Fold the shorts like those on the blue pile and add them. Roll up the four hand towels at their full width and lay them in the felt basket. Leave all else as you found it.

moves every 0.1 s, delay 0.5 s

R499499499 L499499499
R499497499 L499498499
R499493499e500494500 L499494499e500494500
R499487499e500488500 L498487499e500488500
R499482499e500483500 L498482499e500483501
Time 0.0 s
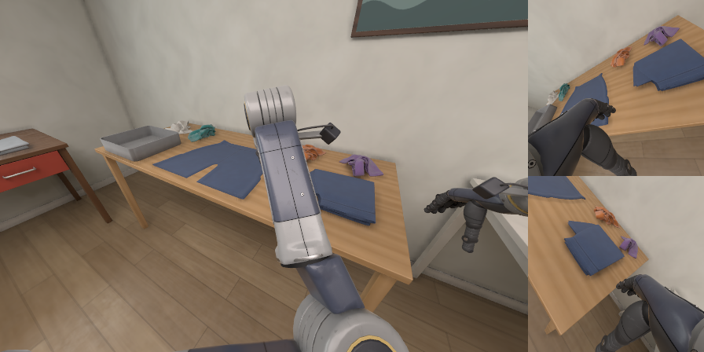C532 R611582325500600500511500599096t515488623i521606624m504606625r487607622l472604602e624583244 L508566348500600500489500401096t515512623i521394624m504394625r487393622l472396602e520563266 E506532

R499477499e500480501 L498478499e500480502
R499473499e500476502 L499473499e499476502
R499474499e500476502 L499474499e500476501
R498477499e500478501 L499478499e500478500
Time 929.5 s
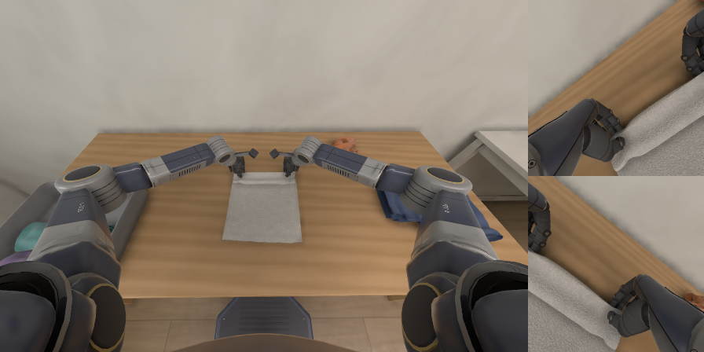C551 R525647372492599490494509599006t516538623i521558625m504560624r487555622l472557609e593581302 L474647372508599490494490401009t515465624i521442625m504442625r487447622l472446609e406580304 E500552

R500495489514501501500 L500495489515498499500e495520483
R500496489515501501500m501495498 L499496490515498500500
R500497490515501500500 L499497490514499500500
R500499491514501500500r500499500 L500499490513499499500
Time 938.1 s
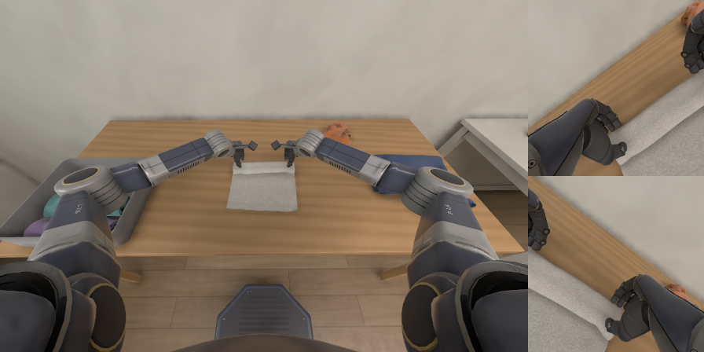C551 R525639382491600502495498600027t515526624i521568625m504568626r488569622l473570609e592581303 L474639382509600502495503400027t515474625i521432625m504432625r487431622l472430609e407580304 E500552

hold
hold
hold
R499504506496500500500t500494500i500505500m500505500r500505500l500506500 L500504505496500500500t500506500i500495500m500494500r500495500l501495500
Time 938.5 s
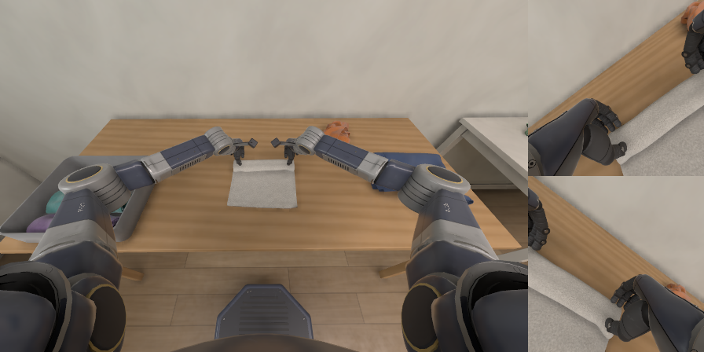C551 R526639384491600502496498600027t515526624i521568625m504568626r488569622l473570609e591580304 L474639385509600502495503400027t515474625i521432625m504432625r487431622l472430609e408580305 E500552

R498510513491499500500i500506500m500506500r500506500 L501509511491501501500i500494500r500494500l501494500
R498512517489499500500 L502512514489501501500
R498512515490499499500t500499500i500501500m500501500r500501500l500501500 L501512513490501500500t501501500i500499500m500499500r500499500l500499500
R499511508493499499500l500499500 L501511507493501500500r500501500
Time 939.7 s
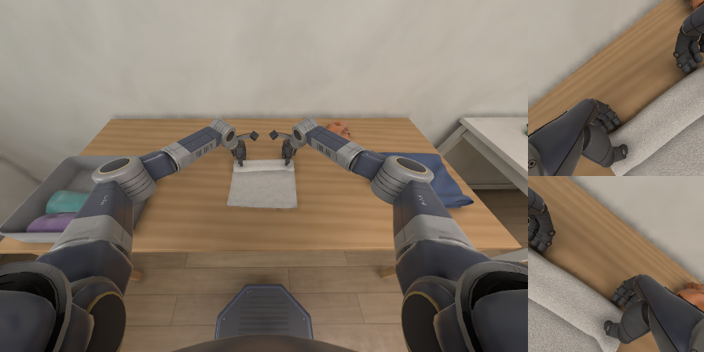C551 R525648391492598481494518598036t515522624i521573625m504573626r488573622l473575609e576581311 L475648390508598482493482402037t515478625i521426625m504426625r487427622l473426609e421581311 E500552

Rt500502500i500499500m500498500r500498500l500499500 Lt500499500i500501500m500501500r500502500l500501500
Rt500504500r500494500l500494500 L500501498500500500500t500497500r500506500l500505500
R500501498499500500500t500501500r500497500l500497500 L500501498499500500500t500499500r500502500l500502500
Rt500502500r500495500l500494500 Lt500499500r500504500l500505500
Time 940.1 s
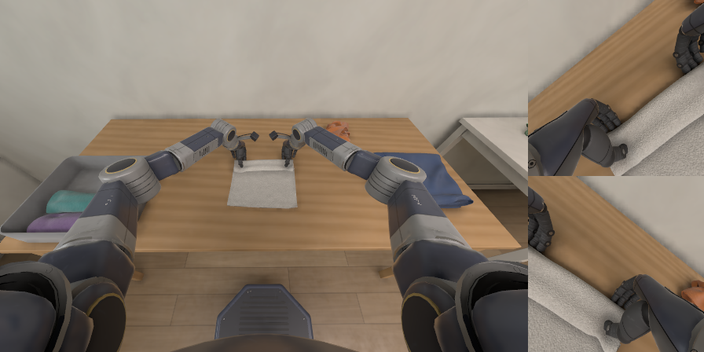C551 R525650391492597479493521598035t515522624i521572625m504571626r488572622l473574609e574581312 L475649391508597479493479402035t515478624i521428625m504428625r487428622l473426609e423581312 E500552

R500501499499499500500t500509498i500496499m500497499r500496500 L500502499499500500500t501493499i500503500m500502500
R500501499498499499500t501515497i500492499m500495499 L500502499498500500500t501486497i500507499m500504499r500503500
R500501499498500499500t501518495i500491498m500495498l500498500 L500501499498500500500t502482496i500508498m500505499
R501501500498500500500t501515496i500493499m500496499r500499500l500498500 L500501499498500501500t501484496i499507498m500504499r500502500l500502500
R500501500498500500500t501512497i500495499m500496499r500498500l500497500 L500502500498500501500t501487497i499506499m500504500r500503500l500503500
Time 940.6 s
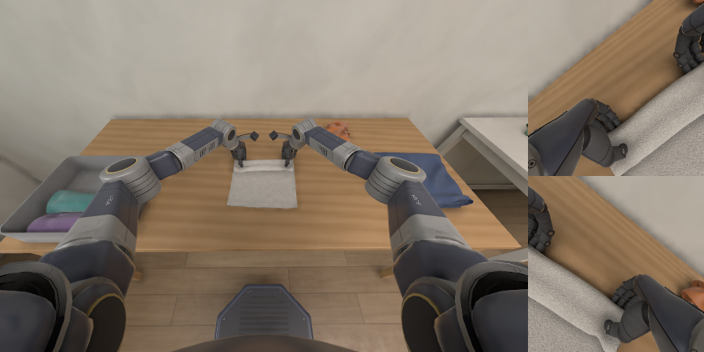C551 R525649391492597478493522597032t515523625i521571625m504570626r488568622l473570609e574581312 L475649391508597478493478403033t515477624i521429625m504429625r487432622l473429609e424581312 E500552

R500501500498500500500 L500502500498501500500r500503500l500503500
R500501500497500500500t500509498i499495499m500496499r500497500l500498500 L500502499497501500500t501491497i500505499m500504499r500503500l500503500
Rt500510497m500495499l500498500 L500502498497500500500t501490497i500505499m500504499r500503500l500503500
Ri500495499r500497500l500498500 Li500505499m500504499r500503500
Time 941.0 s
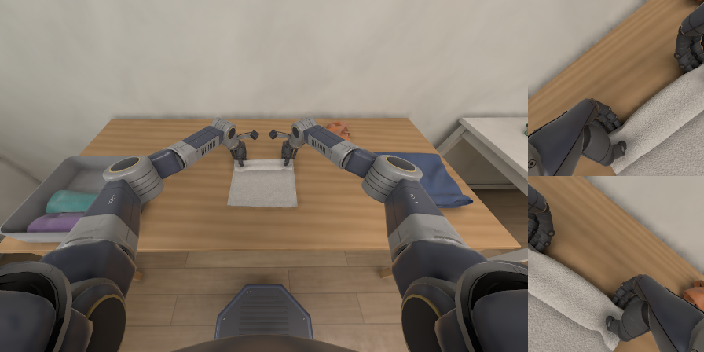C551 R525650391493596475493525597019t516531623i521564624m504566625r488564622l472567609e572581313 L475649391508596475493475403022t516470623i521434624m504432624r487434622l472432609e425581313 E500552

Rt500511497i500494499l500498500 Li500505499
Rm500496499 Lt501490497i500505499m500503500r500502500l500501500
Rm500496499r500498500l500499500
Rt500510496i500494498m500496499l500498500 Li500505499l500501500
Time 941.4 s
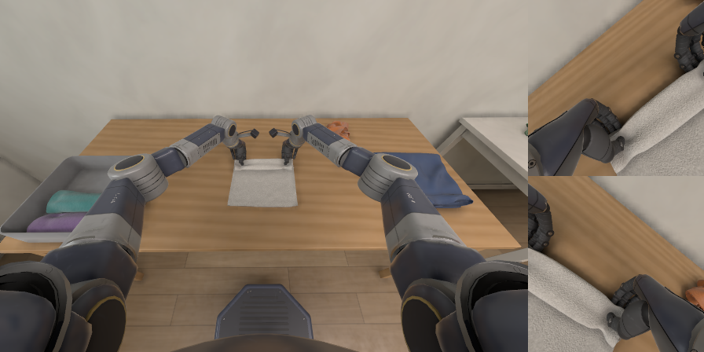C551 R524650391493595471493529595014t517535622i521562624m504564624r488562622l472564609e569581314 L475649391507595471492472405014t516465622i520437624m504435624r487436622l472435609e428580314 E500552

Rt500511497i500493498 Li500506499r500502500l500501500
Rr500499499 Lt501490497m500503499l500501500
Ll500501500
Rt500511496i500493498m500496499r500498500l500499500 Lt500489496i500506498m500504499l500501500
Lr500501500
Rt500511496i499492498
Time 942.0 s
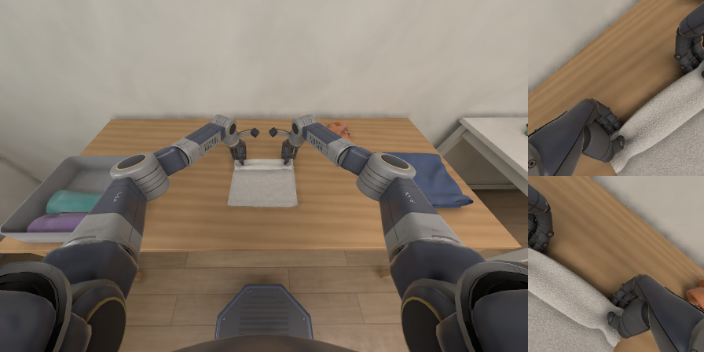C551 R524650391493595470493529595009t516537622i521561624m504560624r488559622l472560609e569580314 L475649391507595470492470405011t516463622i521439624m504437624r487440622l472438609e429580314 E500552

hold
R501501498l500499500 L499502498501500500500
R501498497505500500500t500512496m500496499 L499500497505499500500
R501495496510501500500e521499494 L499497495509499500500l500501500e480500494
R501494494511501500500r500499500 L499494494511499500500
R501493494511501500500i500492498 L500493494511499500500t500489497
R501493495511501501500r500498499l500499500 L500493495511499499500
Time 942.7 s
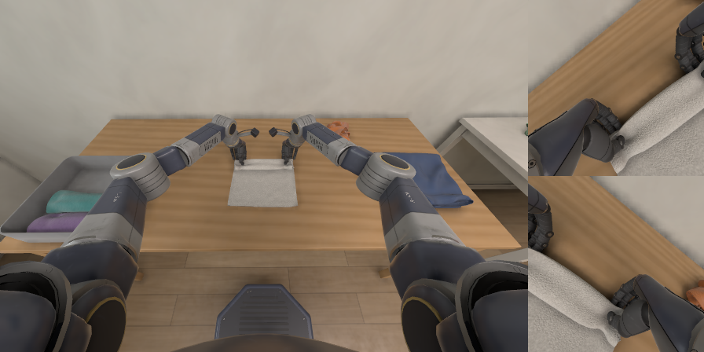C551 R524650391493595470493529595009t516537623i520561625m504560624r488557622l472559609e569580314 L475649391507595470492471405009t516463622i521440624m504439624r487441622l472440609e429580314 E500552

R501492495511501501500t501511496i500491497 L500493495512499499500r500501500
R500491493512501501500t501512496m501495499 L500492493512498499500i500508498m501504499
R500491490513501501500 L500490490513498499500r500502499
R500490489513501501500 L500489490514499500500t500490497l500501500e483503489
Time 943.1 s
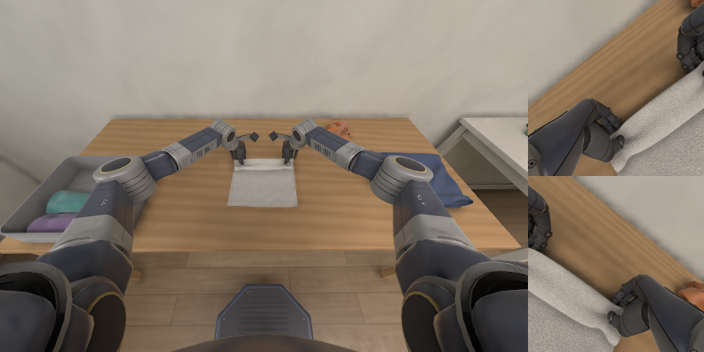C551 R525648390493598483493517598007t516538623i520561625m504560625r488557622l472558609e577580311 L475648390507598483493483402009t516462622i521439624m504439624r487441622l472440609e421580311 E500552

R500490489514501501500m500495498e514507489 L500490490514499500500m500505498
R500493489514502501500i500490497r500499500l500499500 L500493489514499499500i499509497
R500495489514502500500 L500495488514499499500t500490496r500501500
R500495489514501500500 L500495489514499499500
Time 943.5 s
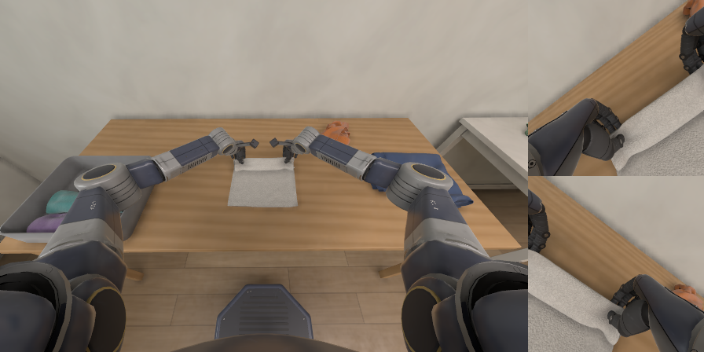C551 R525644388491600501495499600007t516538623i521561625m504560625r488555621l472557609e585581307 L475644388509600501495501400008t517461622i521438625m504438625r487442622l472441609e413582307 E500552

R500496488515501501500 L500496489514499499500
R500498488514501501500 L500498489514499500500
R500500489513501500500m500494498r500499500e501523481 L500500490513499500500e499523481
R501501490513501500500e499522480 L499501490513499499500e500522481
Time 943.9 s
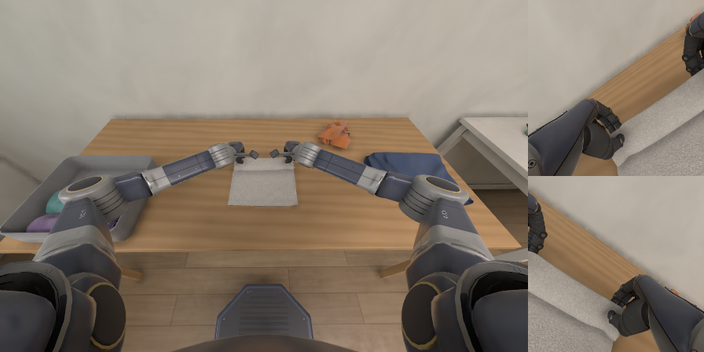C551 R524641385490597522497478597006t516539622i521561625m504560626r488555621l472557609e592585301 L475640384510597522497523403007t517460623i521438625m504438625r487443621l472441609e406585302 E500552

R500501489512501501500e498523478 L500501489512499499500
R500502487509501501500t501512496e498520480 L500502487509499500500
R500503484506500500500e500515483 L500503485506499500500
R500506483503500500500e501511485 L500505483
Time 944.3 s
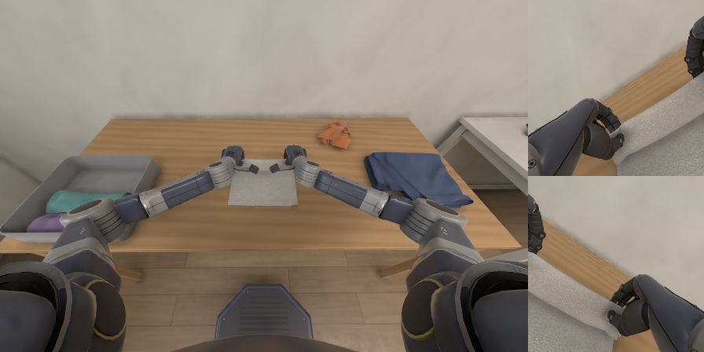C551 R524639381490590542499458591006t516539622i521561626m504560626r488555622l472556609e595596292 L475639381510590542499543410007t517460622i521438625m504438625r487443622l472441609e403595293 E500552

R500507483r500499500e501508487 L500507483
R500508483498500500500i499489497e502504491 L500509484498500500500
R500508485496500500500 L499508486497500500500
R501507488496500499500l501499500 L500506488497501500500
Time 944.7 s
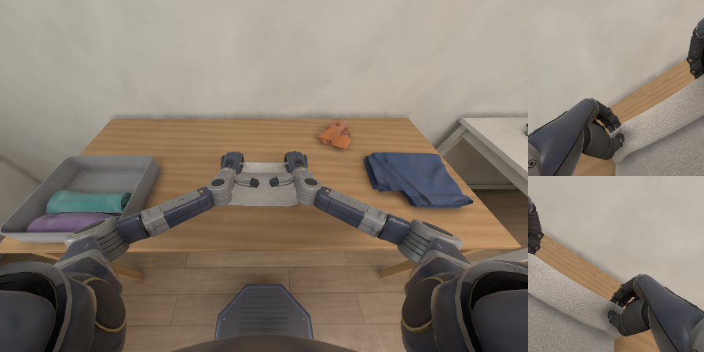C551 R524640377490582556501444583006t516539622i521561626m504560626r488555622l472556609e595605283 L475640376510582556500556417007t517459622i521438625m504438625r487443622l472441609e403604284 E500552

R500505490m501493497r500498500 L500505490497501500500
R500502494499500500500t501513496
R500500498l500499500
Rr500499499
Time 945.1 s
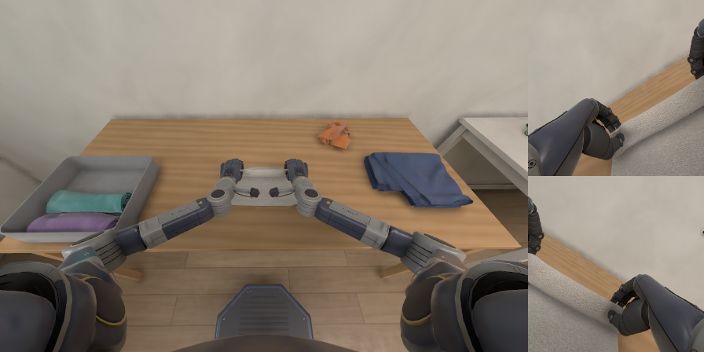C551 R524643370490583555501444583006t516539623i521561626m504560626r488555622l472556609e596609277 L475643370510583555501556417007t517460622i521438625m504438625r487443622l472441609e402608279 E500552

Ri499488496m500493497r500499499
R500499499501500500500i499489496 L499499499501499500500
R501499499505500500500t501511496 L499499499505499500500
R502500498509501500500t500510497i500490497 L499500498509499500500
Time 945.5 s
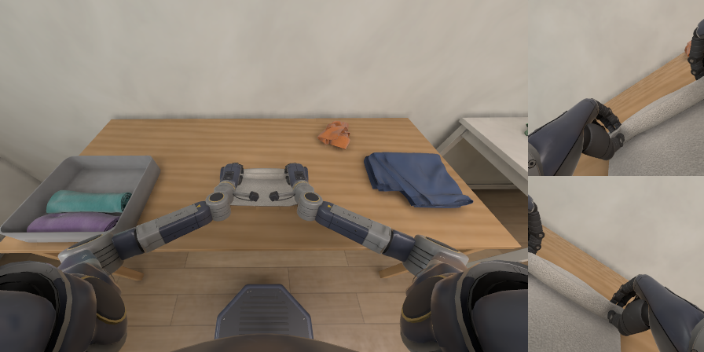C551 R524645366490584553501447585006t516539623i521561626m504559626r488554622l473555609e597610275 L475645367511584553500553415007t517460622i521438625m504439625r487443622l472441609e401608277 E500552

R502500498511501501500m500494498 L498500498511499500500
R501500499509501501500t500509497 L498499499509499500500
R501499500500500500500t500506498i499492497m500495497r500501500l500501500 L499499499500500500500
R501499500491500499500t499500500i499495498m500497498r500503500l500504500 L499499500491501500500
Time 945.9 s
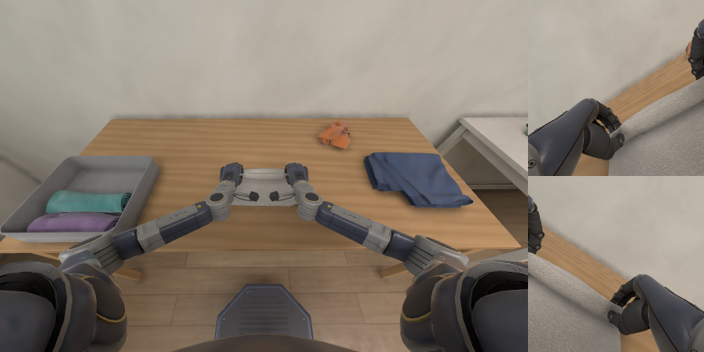C551 R524644366490584554500446584006t516539623i521561626m504559626r487553622l473554609e597610275 L475645367511583554501554416007t517460622i521438625m504439625r487443622l472441609e401609277 E500552

R501498500487499499500t499497501i499497499m500499499r500505500l500505500e508483520 L499498501487501500500
R501498500486499499500t499496501i500499499m500501499r500506500l500506500 L499498500486501501500
R501498500488499499500t499497500l500505500 L499498499487501501500t499491497
R500498499489499499500 L500498499489501501500t499492498e495482518
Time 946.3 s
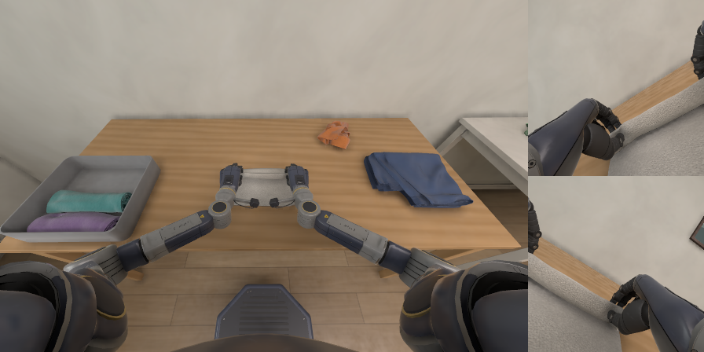C551 R525644367490576564502436577006t516539623i522560626m504559627r487553622l473554609e594614269 L474644367510576564501564423006t517459622i521438625m504439625r487443622l472442609e403613272 E500552

R500498499490499500500t498500499m501500499 L500499499490501501500i500508498m500504499
R500499499490499500500t498499499i500502500m501502499r500502500l500502500 L500499499490501500500t499492497
R500499499491499499500 L500499499491501500500t499496498i500505498m500503499r500499500l500499500
R500499499491499499500t499499500i500503500 L500499499492501501500t498502500i500502500m500501500r500496500l500496500
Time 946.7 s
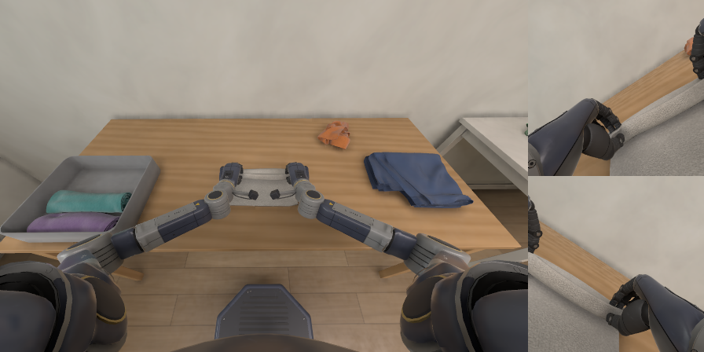C551 R525644366490587549500451587011t516534625i521559625m504560626r487559622l473560609e597609275 L474644366510587548499549413007t517460622i521438625m504439625r487443622l472442609e401608277 E500552

R500499499492499500500 L500499499492501501500t498506501i500499500m500499500r500495500l501495500
R500499499492499500500m500501500r500498500l500498500e501485514 L500499499491500500500t498508501i500497500m500496500r500493500l501493500e500485514
R500499499490499499500t501500500r500499500l500499500 L500499499490501500500t498507501i500496500m500496500
R500499499489499499500t501498500i500502500m499503501r500503500l500503500 L500499499489501501500t498507500i499495500m500494500r500495500l500495500
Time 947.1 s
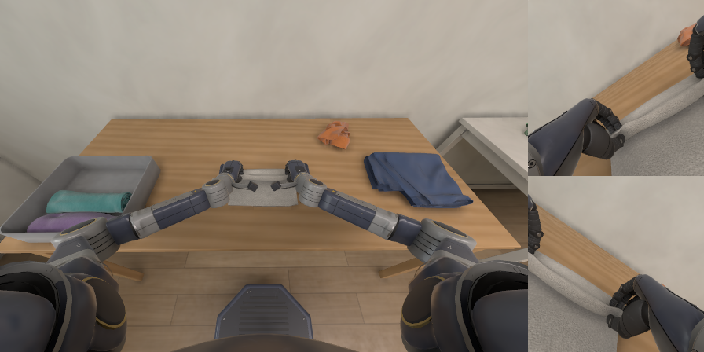C551 R525645366490593535498465594015t515531624i521560625m504562625r487561622l472563609e599602282 L474645366510593534498535406007t517462623i521439625m504439625r487443621l472441609e399602284 E500552

R499499498489499499500t501497500i500503500r500506500l500506500 L500499498489501501500t499503500i500497500
R499499498491499500500 L501499498491501500500t500501500m500496500
R500497499494500500500m500501500 L501498499494501500500
R500496499 L500496499497500500500m500499501
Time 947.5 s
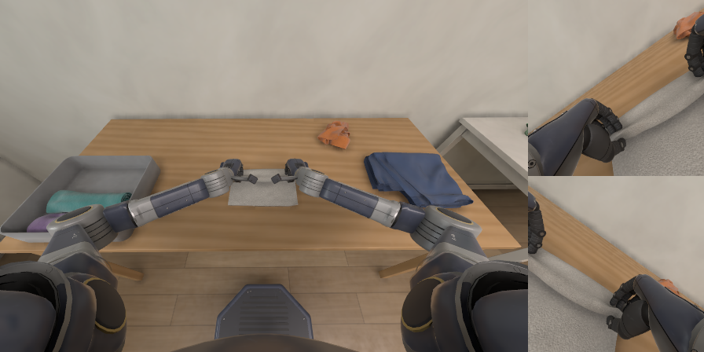C551 R525645365490597522497478597018t514530624i521563625m505563625r487561622l472563609e599596287 L474645365510597522497522403017t516469624i521438625m504437625r487437621l473435609e399596289 E500552

R500496499499500500500 L500496499498500500500
R500496499499500500500 L500496499m500501500
R500495499 L500495499m500502500
R500495500501500500500 L500495499501500500500
